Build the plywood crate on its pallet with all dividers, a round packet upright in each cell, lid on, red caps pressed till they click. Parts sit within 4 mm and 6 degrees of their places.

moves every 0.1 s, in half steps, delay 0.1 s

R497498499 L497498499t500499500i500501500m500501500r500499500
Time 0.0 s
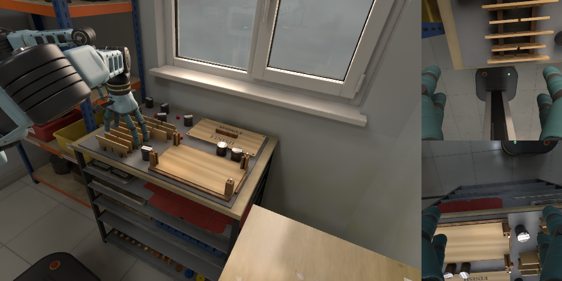C534 R443605410500600500415500552112t519434631i519566631m481566631r481434631e444538334 L387609491500600500585500448112t519566631i519434631m481434631r481566631e312564481

L497500499500496500500t500488500i500512500m500512500r500488500
L497500499500488500500
L497502499500478500500t500489500i500511500m500511500r500489500
L497504499500466500500t500489500i500511500m500511500r500489500
L495504498500458500500t500489500i500511500m500511500r500489500
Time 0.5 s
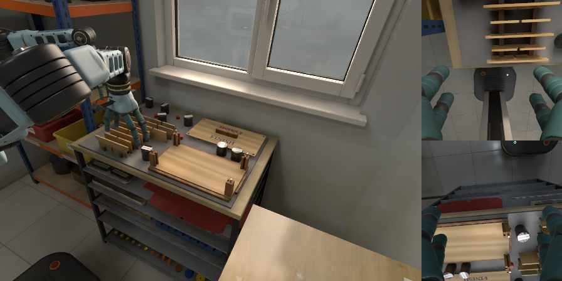C534 R443605410500600500415500552112t519434631i519566631m481566631r481434631e444538334 L388609491500600500588500453093t519554631i519445631m481445631r481555631e312564481

L495504498500452500500t500489500i500511500m500511500r500489500
L496504500500452500500t500489500i500511500m500511500r500489500
L497506499502452499500t500489500i500511500m500511500r500489500
L497506499502452499500t500489500i500511500m500511500r500489500
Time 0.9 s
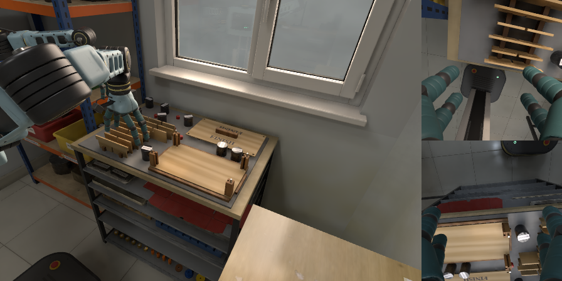C534 R443605410500600500415500552112t519434631i519566631m481566631r481434631e444538334 L387610491500600500597500477069t519541631i519457631m481457631r481543631e312564482

L497506499500452500500t500488500i500511500m500511500r500489500
L497506499500452500500t500488500i500512500m500512500r500488500
L497506499500452500500t500487500i500512500m500512500r500488500
L497504499500452500500t500488499i500513499m500513499r500487499
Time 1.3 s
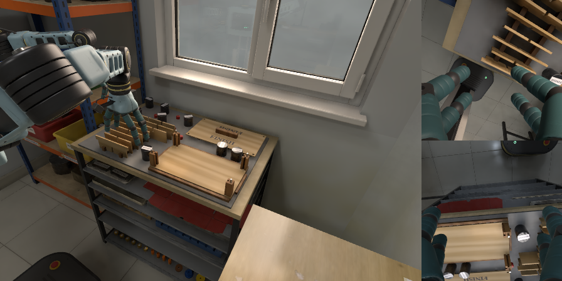C534 R443605410500600500415500552112t519434631i519566631m481566631r481434631e444538334 L387611491500600500600500505042t519527632i519469632m481469632r481531632e312564482

L497504499499452498500t500494499i500512499m500512499r500488499
L497504499499452498500t500496500i500506500m500506500r500494500
L496506497500452500500i500505500m500505500r500495500
L496506497500452500500t500493498i500509497m500509497r500491497
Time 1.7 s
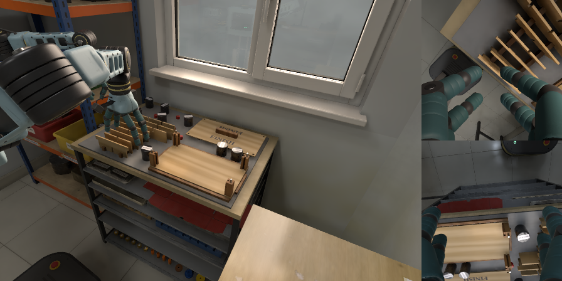C534 R443605410500600500415500552112t519434631i519566631m481566631r481434631e444538334 L388612491500600500595500532019t519517631i519482631m481482631r481518631e311565482

L497506499500452500500t500498499i500503499m500503499r500497499
L497504499500452500500t500501500i500500501m500500501r500499500
L497504499500452500500t500503501i500497501m500497501r500503501
L497506499500452500500i500498501m500498501r500502501
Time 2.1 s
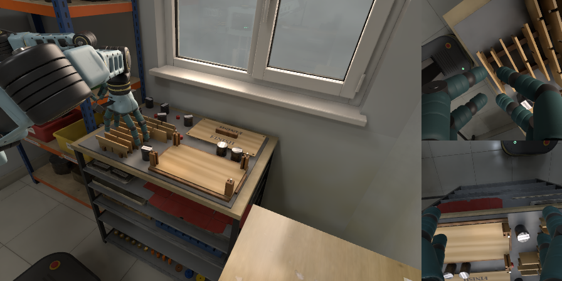C534 R443605410500600500415500552112t519434631i519566631m481566631r481434631e444538334 L388613491500600500582500557011t519513630i519487630m481487630r481513630e311565482

L497506499502452499500
L497506499502452499500
L496504500500452500500
L495504498500452500500
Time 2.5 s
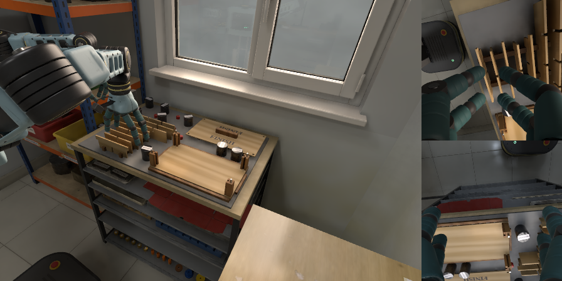C534 R443605410500600500415500552112t519434631i519566631m481566631r481434631e444538334 L388614491500600500563500578014t519515631i519485631m481485631r481515631e311565482

L496506497500452500500
L497506499500452500500
L497506499500452500500
L497504499500452500500
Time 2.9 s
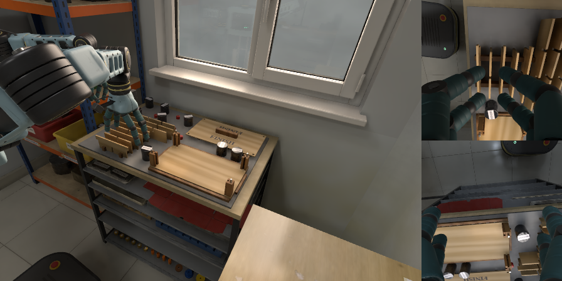C534 R443605410500600500415500552112t519434631i519566631m481566631r481434631e444538334 L387616491500600500539500592014t519515631i519485631m481485631r481515631e311565482

L497504499500452500500
L497504499500458500500
L497504499500466500500
L497502499499478498500
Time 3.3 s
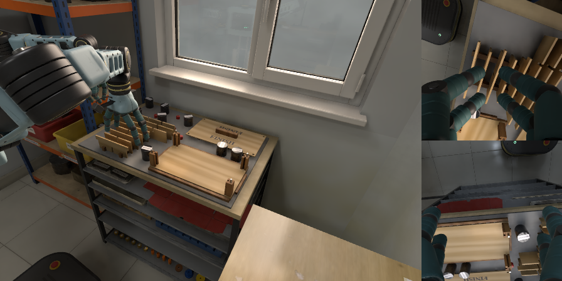C534 R443605410500600500415500552112t519434631i519566631m481566631r481434631e444538334 L388616491500600500510500599014t519515631i519485631m481485631r481515631e311565482

L497500499499488498500
hold
L496500497500498500500
hold
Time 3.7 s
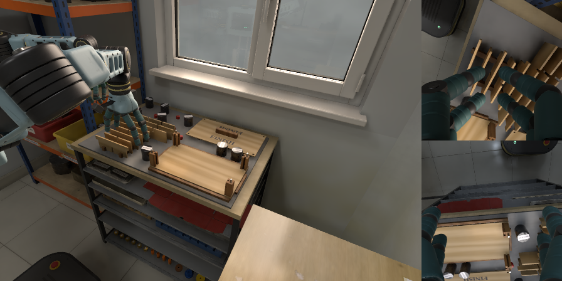C534 R443605410500600500415500552112t519434631i519566631m481566631r481434631e444538334 L388617491500600500503500600014t519515631i519485631m481485631r481515631e311566482

hold
R496500497 L497500499
R496510497e501510502 L496510500e502506499
R497526499e499526503 L496524500e502522499
R497544499e500544504 L497544499e502542499
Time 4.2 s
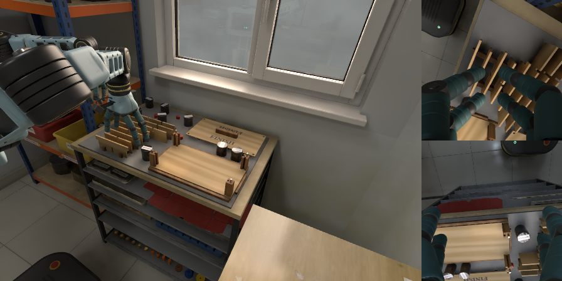C534 R443606410500600500415500552112t519434631i519566631m481566631r481434631e444538334 L387618491500600500502500600014t519515631i519485631m481485631r481515631e311566482

R497558499e502554504 L497558499e502556499
R497564499e503556505 L497566499e503560501
R497562499e502554504 L497562499e500558500
R497556499e502554504 L497556499e502556499
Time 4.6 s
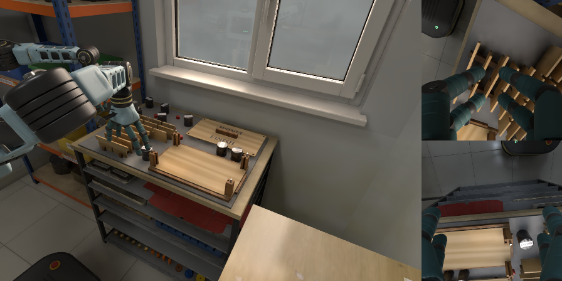C534 R443616410500600500415500552112t519434631i519566631m481566631r481434631e444546334 L387628491500600500502500600014t519515631i519485631m481485631r481515631e311574482

R496552497e501552502 L497552499e502556499
R496544497e499550503 L497546499e502552499
R497530499e498542501 L497532499e502542499
hold
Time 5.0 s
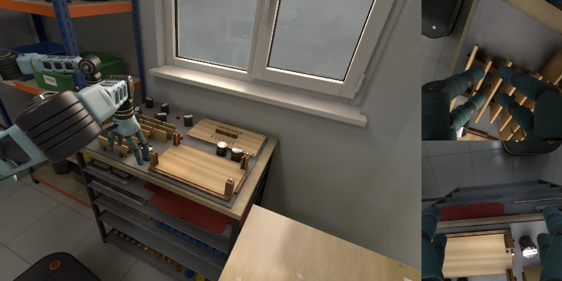C534 R443625410500600500415500552112t519434631i519566631m481566631r481434631e444555334 L387636491500600500502500600014t519515631i519485631m481485631r481515631e311583482

R497504499
hold
hold
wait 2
B503495497
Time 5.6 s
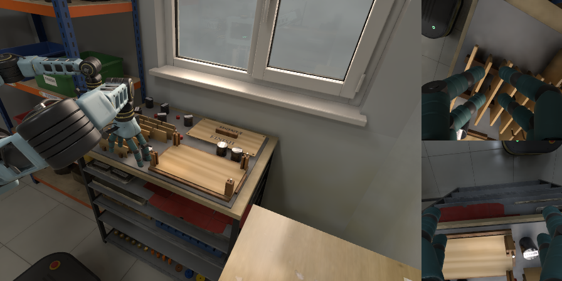C534 R443626410500600500415500552112t519434631i519566631m481566631r481434631e444559334 L387638491500600500502500600014t519515631i519485631m481485631r481515631e311586482

B507487491
B512478484
L507500496 B516470479
B520462474
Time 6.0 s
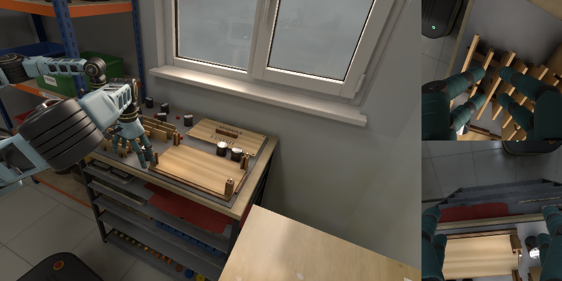C534 R451625406500600499416501555112t519434631i519566631m481566631r481434631e452558329 L398637489501600500505500600014t519515631i519485631m481485631r481515631e326586482

B524455469
B526449465
B528445462
B530442459
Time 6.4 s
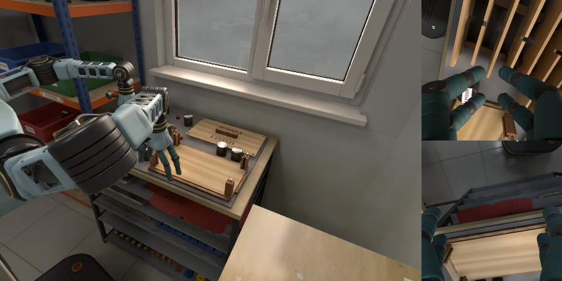C534 R473626394500600500421500561112t519434631i519566631m481566631r481434631e466559319 L427638481500600500514500599014t519515631i519485631m481485631r481515631e351586481

B531439457
B531438457
B531439458
B530441459
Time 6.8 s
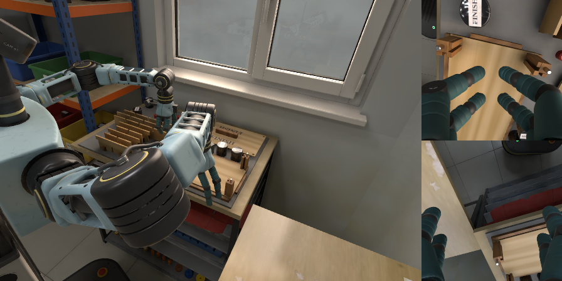C534 R504626373500600500429500571112t519434631i519566631m481566631r481434631e487559299 L470638465500600500526500597014t519515631i519485631m481485631r481515631e393586474

B529444461
B527448464
B524454468
B521460472
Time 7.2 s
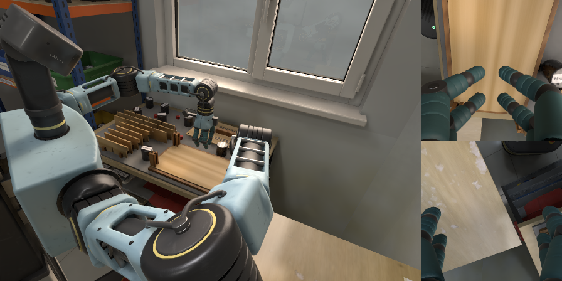C534 R533626347500600500439500579112t519434631i519566631m481566631r481434631e508559274 L511638443500600500538500592014t519515631i519485631m481485631r481515631e440585461

B517468477
B513476483
B509484489
hold
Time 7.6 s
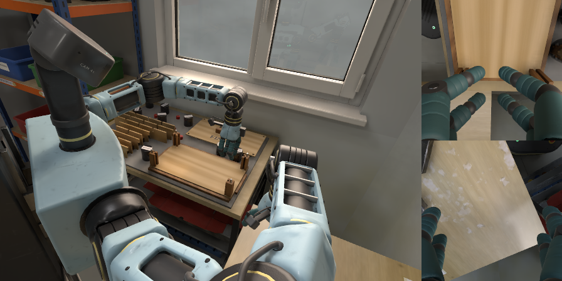C534 R545626334499600500444500583112t519434631i519566631m481566631r481434631e514558265 L529638431500600500544500590014t519515631i519485631m481485631r481515631e455585455

hold
hold
hold
hold
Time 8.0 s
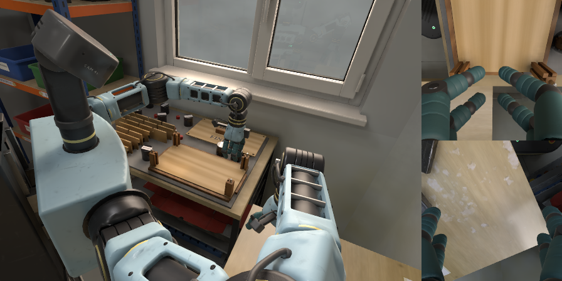C534 R546626333500600500445500583112t519434631i519566631m481566631r481434631e515558264 L530637430500600500544500590014t519515631i519485631m481485631r481515631e457586454

hold
hold
hold
hold
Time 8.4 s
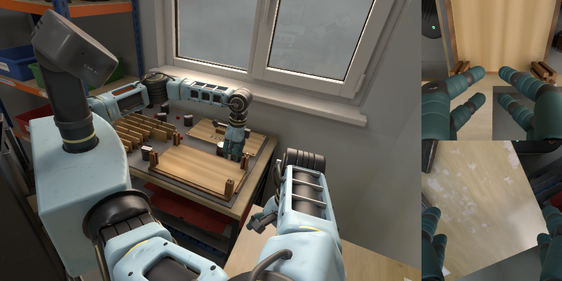C534 R547626332500600500445500583112t519434631i519566631m481566631r481434631e515559264 L531638429500600500545500590014t519515631i519485631m481485631r481515631e458586454

L486500512
L473502526
L446506551
L424508574
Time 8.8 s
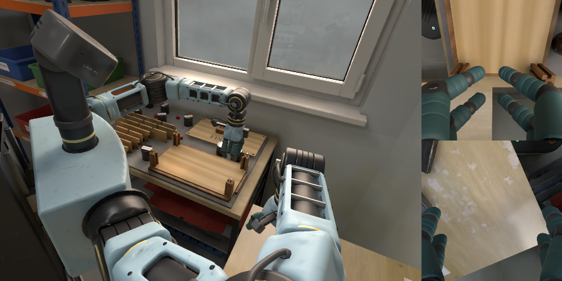C534 R546626332500600500445500583112t519434631i519566631m481566631r481434631e515559264 L529638431500600500545500590014t519515631i519485631m481485631r481515631e456586455

L407508590
L399510596
L398510599
L398510599
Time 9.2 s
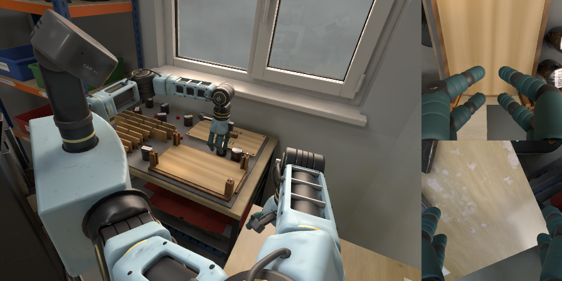C534 R546626333500600500445500583112t519434631i519566631m481566631r481434631e515559263 L516639444501600500544500590014t519515631i519485631m481485631r481515631e442587466

L397510600
L397512600
L397512600
L397512600
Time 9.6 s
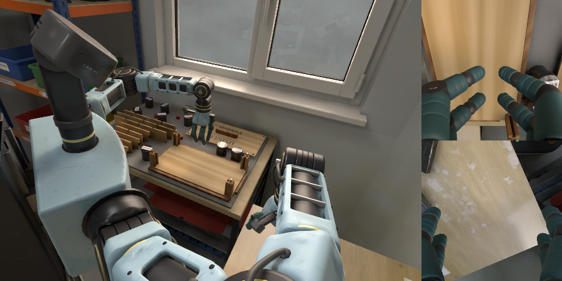C534 R546626333500600500445500583112t519434631i519566631m481566631r481434631e515559263 L500641461501600500544500590014t519515631i519485631m481485631r481515631e423589472

L397510600
L398510599
L398510599
L398510599
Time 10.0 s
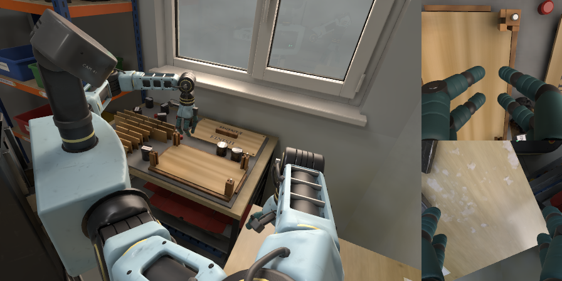C534 R546626333500600500445500583112t519434631i519566631m481566631r481434631e515559264 L483643478501600499545500590014t519515631i519485631m481485631r481515631e406592473

L398510599
L397510597
L399510596
L397510597
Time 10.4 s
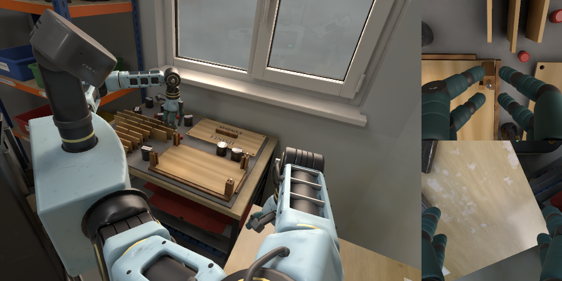C534 R546626333500600500445500583112t519434631i519566631m481566631r481434631e515559264 L464645497500600499545500590014t519515631i519485631m481485631r481515631e391594471

L398510599
L398510599
L400510598
L401510595
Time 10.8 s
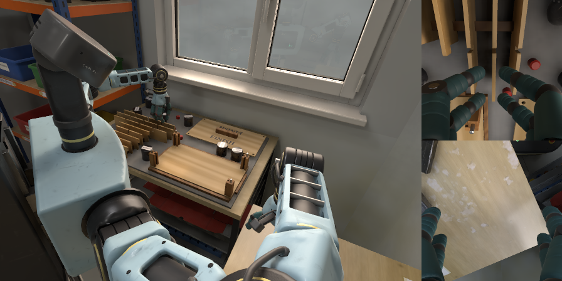C534 R546626333500600500445500583112t519434631i519566631m481566631r481434631e515559264 L449647511500600499545501590014t519515631i519485631m481485631r481515631e386594469

L405510591
L416510581
L440520559
L464530535
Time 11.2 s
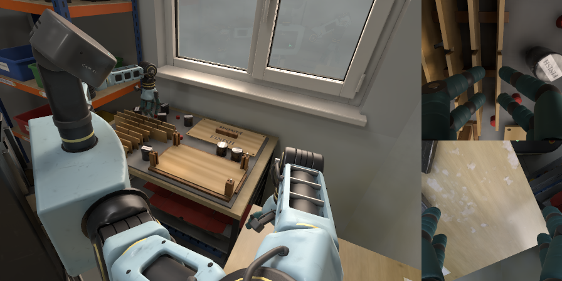C534 R546626333500600500445500583112t519434631i519566631m481566631r481434631e515559264 L433649527500600499545501590014t519515631i519485631m481485631r481515631e384595469

L485526515
hold
hold
L499500498
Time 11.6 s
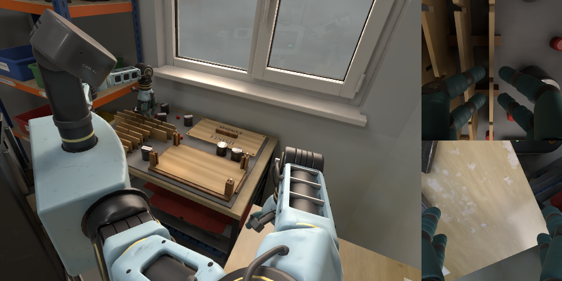C534 R546626333500600500445500583112t519434631i519566631m481566631r481434631e515559264 L429653532500600499545500590014t519515631i519485631m481485631r481515631e385595469

hold
L499498498
hold
hold
L500496496
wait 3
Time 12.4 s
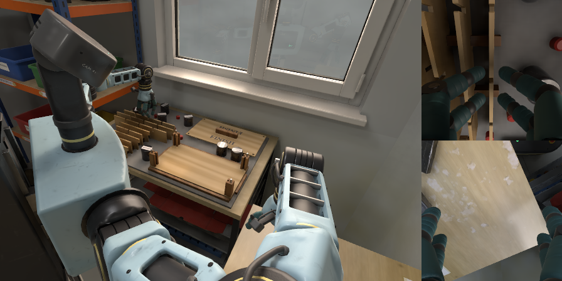C534 R546626333500600500445500583112t519434631i519566631m481566631r481434631e515559264 L429653532500600500545500590014t519515631i519485631m481485631r481515631e385595469

L501504497
L501514497
L501526497
L501532497
L501532497
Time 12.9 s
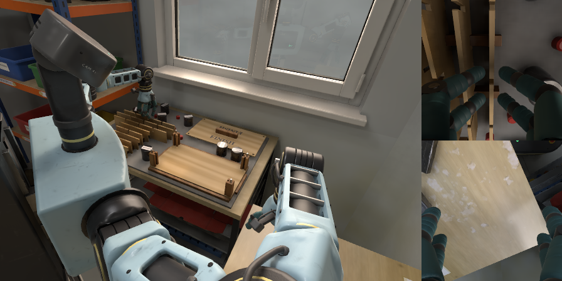C534 R546626333500600500445500583112t519434631i519566631m481566631r481434631e515559264 L429655532500600500544500590014t519515631i519485631m481485631r481515631e385596469

L500526496
L500516496
L498508496
hold
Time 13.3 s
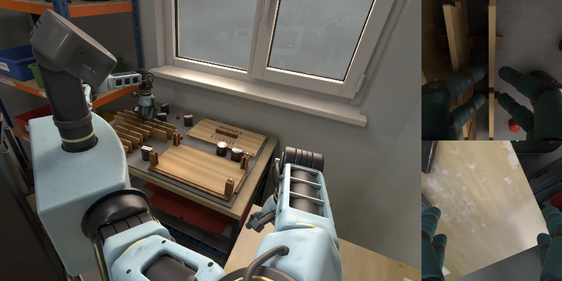C534 R546626333500600500445500583112t519434631i519566631m481566631r481434631e515559264 L429660531500600500545500590014t519515631i519485631m481485631r481515631e386597469

hold
hold
Lt500496500i500505500m500505500r500496500
L501500497
L501498497t500496500i500505500m500505500r500496500
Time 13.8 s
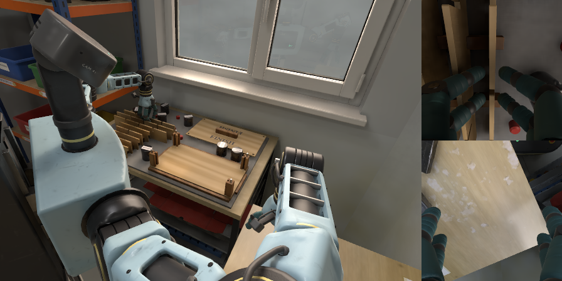C534 R546626333500600500445500583112t519434631i519566631m481566631r481434631e515559264 L429660531500600500544500590013t519515631i519485631m481485631r481515631e386597469

Lt500496500i500505500m500505500r500495500
L499496498t500496500i500505500m500505500
L499492498t500495500i500505500m500505500r500495500
L499478498t500495498i500509496m500509496r500491496
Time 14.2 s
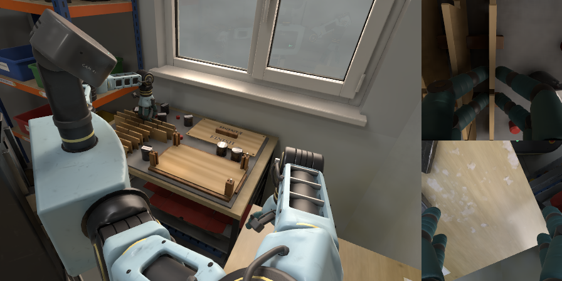C534 R546626333500600500445500583112t519434631i519566631m481566631r481434631e515559264 L429660531500600500545500590003t519510631i519491632m481491632r481510631e386597469

L499460498t500484491i500526484m500526484r500475485
L501428497t500475483i500538470m500538470r500463471
L507402492t500473481i500540467m500539467r500461468
L525386478i500539467
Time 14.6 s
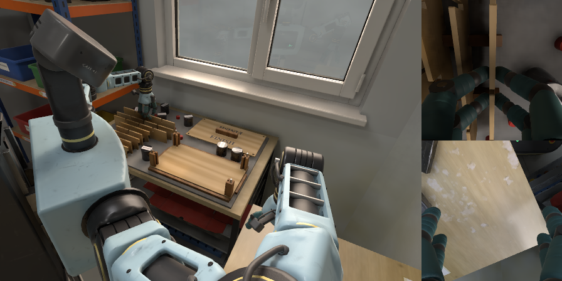C534 R546626333500600500445500583112t519434631i519566631m481566631r481434631e515559264 L430653532500600500544500590000t519508630i519493631m481493631r481508630e385595469

L546386462t500474483
L569402443
L589424428
L602452419
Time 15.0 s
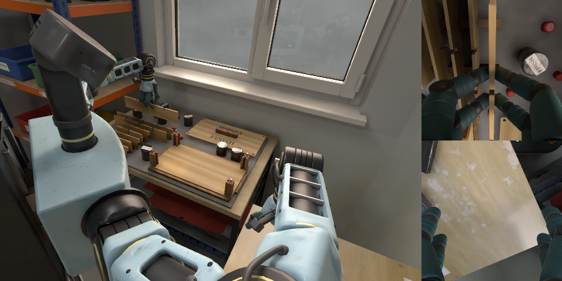C534 R546626333500600500445500583112t519434631i519566631m481566631r481434631e515558264 L436637527500600500544500590000t519508630i519493631m481493631r481508630e386593469

L609476415
L612490412
L614498411e552494513
L615498410e558488512
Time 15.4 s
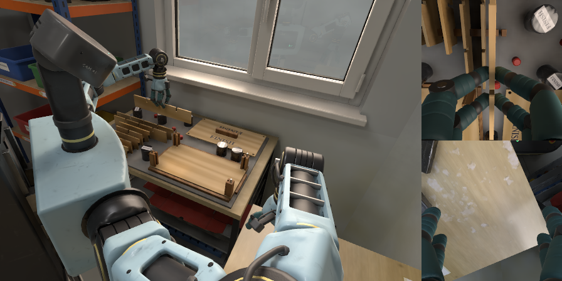C534 R546626333500600500445500583112t519434631i519566631m481566631r481434631e515558264 L453631514500600501544500590000t519508630i519493631m481493631r481508630e391593471

L615500410e566492513
L614500408e574494511
L613500409e579496508
L614500411e588492504
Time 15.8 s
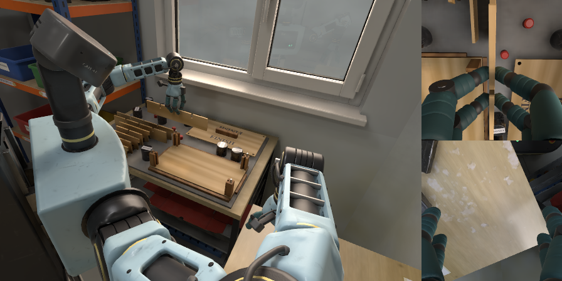C534 R546626333500600500445500583112t519434631i519566631m481566631r481434631e515558264 L472631499500600500544500590000t519508630i519493631m481493631r481508630e402591473

L614498411
L614498411
L610498413
L603498416
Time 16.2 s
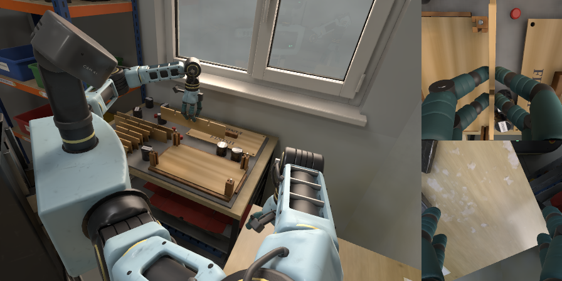C534 R546626333500600500445500583112t519434631i519566631m481566631r481434631e515559264 L494631483499600500544500590000t519508630i519493631m481493631r481508630e421590473

L592500426
L568512444
L540524465
L518522484
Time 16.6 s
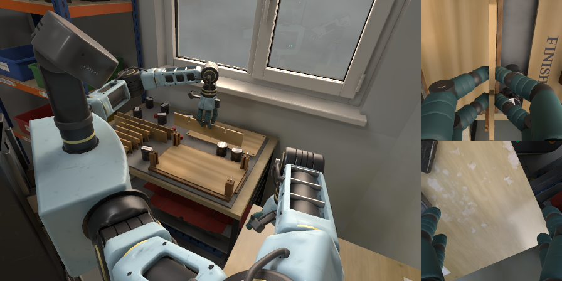C534 R546626333500600500445500583112t519434631i519566631m481566631r481434631e515559264 L507632472499600500544500590000t519508630i519493631m481493631r481508630e432589470

hold
hold
L497500499
hold
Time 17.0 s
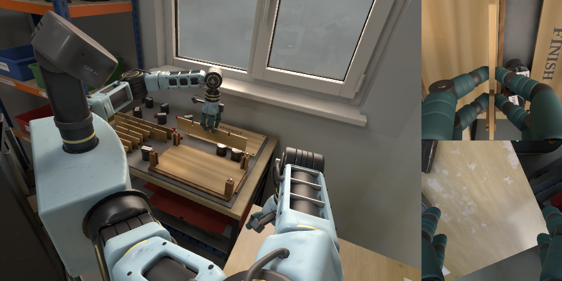C534 R546626333500600500445500583112t519434631i519566631m481566631r481434631e515559263 L510635470500600500544500590000t519508630i519493631m481493631r481508630e434590469

Lt500475484m500539467
hold
hold
L496500500
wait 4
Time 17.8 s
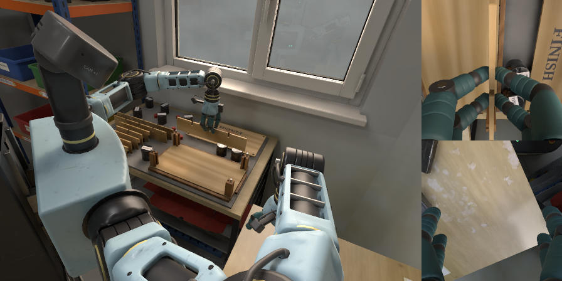C534 R546626333500600500445500583112t519434631i519566631m481566631r481434631e515559264 L510635470500600500544500590000t519508630i519493631m481493631r481508630e434591470

L497506499499500503500
L499514498498500505500
L499520498498500505500
L499522498500500504500
L499522498
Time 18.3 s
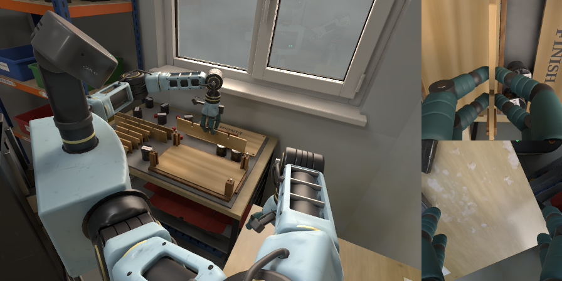C534 R546626333500600500445500583112t519434631i519566631m481566631r481434631e515559264 L510637470498600499544502590000t519508630i519493631m481493631r481508630e435591469

L499520498
L501516497
L503512496
L503510496
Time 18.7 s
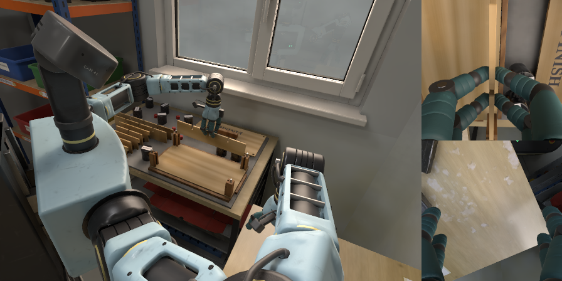C534 R546626333500600500445500583112t519434631i519566631m481566631r481434631e515559263 L510641470497600499545502590000t519508630i519493631m481493631r481508630e435593469

L499510498
L497510499499500498500
L496514500
L494518501498500496500
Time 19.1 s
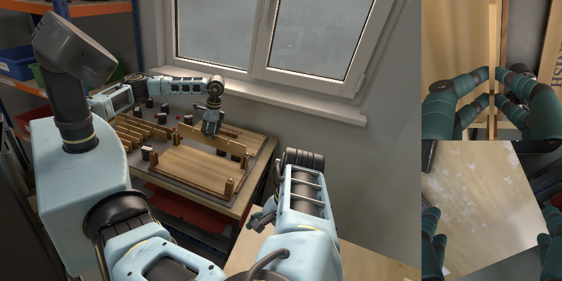C534 R546626333500600500445500583112t519434631i519566631m481566631r481434631e515559264 L510642470497600499544502590000t519508630i519493631m481493631r481508630e436593469

L494524501497500495500
L494536501497500495500
L495546503
L496550502
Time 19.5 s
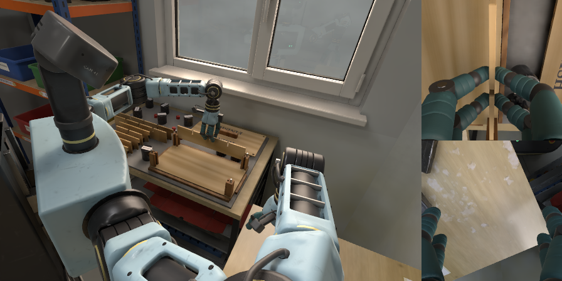C534 R546626333500600500445500583112t519434631i519566631m481566631r481434631e515559263 L510647470499600498545502589000t519508630i519493631m481493631r481508630e434595470

L497548499
L497538499
L497528499
hold
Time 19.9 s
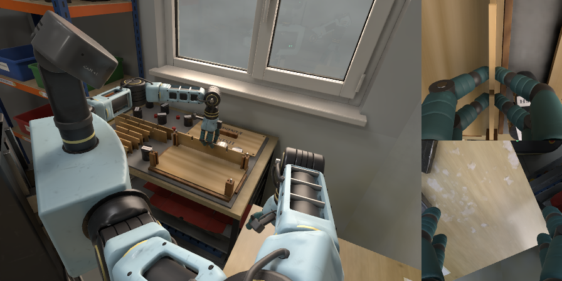C534 R546626333500600500445500583112t519434631i519566631m481566631r481434631e515559264 L510655470500600497545502589000t519508630i519493631m481493631r481508630e433599470

Lt500476485m500539466r500462468
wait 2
Lt500487493i500523486m500523486r500478487
L499494498t500499500i500499500m500500501r500500501
L499482498t500502500i500498500m500498500r500502500
